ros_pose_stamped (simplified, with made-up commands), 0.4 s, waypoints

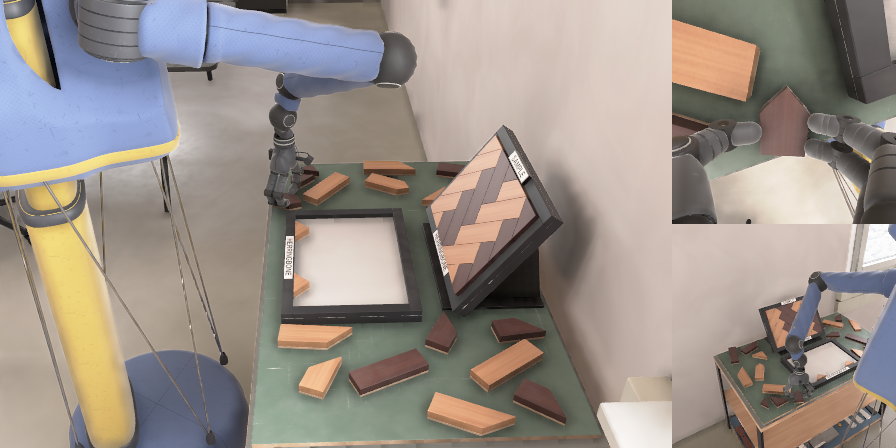R 477 98 35, 0 0 -100, -70 -71 0, 46, tips 0 -35 159, 15 34 159, -15 34 160. Base. Camera 19 -1576 1094, 28 78 -55, 94 -34 0
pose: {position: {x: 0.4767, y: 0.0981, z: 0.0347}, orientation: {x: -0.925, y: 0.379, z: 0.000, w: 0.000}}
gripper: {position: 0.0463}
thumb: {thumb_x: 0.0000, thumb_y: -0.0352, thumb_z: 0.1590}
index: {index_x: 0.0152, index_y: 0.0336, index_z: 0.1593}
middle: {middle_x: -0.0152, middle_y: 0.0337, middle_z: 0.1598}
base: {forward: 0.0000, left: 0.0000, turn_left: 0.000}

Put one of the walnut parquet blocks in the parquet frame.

pose: {position: {x: 0.4759, y: 0.0975, z: 0.0649}, orientation: {x: -0.924, y: 0.383, z: 0.001, w: 0.000}}
gripper: {position: 0.0419}
thumb: {thumb_x: 0.0000, thumb_y: -0.0334, thumb_z: 0.1589}
index: {index_x: 0.0152, index_y: 0.0316, index_z: 0.1593}
middle: {middle_x: -0.0152, middle_y: 0.0315, middle_z: 0.1595}
